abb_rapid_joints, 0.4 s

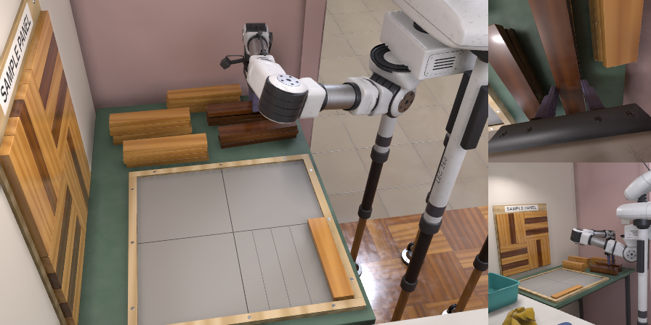R joints -23 107 87 126 -105 -82 -97, 526 -258 63, 1 0 -100, -10 -100 0, 44. Torso joints 537. Base. Camera 904 984 977, -20 -72 -67, -96 27 0
MoveAbsJ [-22.6,107.2,87.0,125.9,-105.4,-82.3,-97.2], vmax, fine, tool0;
g_MoveTo 44.4;
Set_torso [536.8];
Set_base [0.0,0.0,0.0];

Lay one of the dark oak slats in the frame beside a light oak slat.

MoveAbsJ [-37.9,109.0,82.0,131.8,-110.4,-83.2,-101.3], vmax, fine, tool0;
g_MoveTo 35.4;
